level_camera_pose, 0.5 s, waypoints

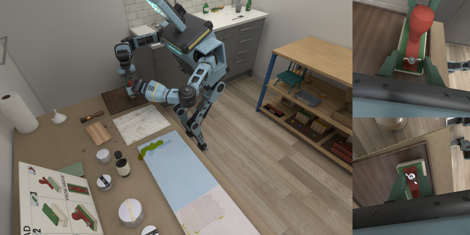R -371 786 1240, 0 100 0, 90 0 43, 25. L -325 800 1146, -33 64 69, 90 0 44, 51. Base. Camera 845, -3 68 74, 100 4 0
R407696560500600500590500543025 L419700536467564569590500544051 B500500500

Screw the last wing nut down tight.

R407693560500600500591500542030 L419700536467564569590500544041
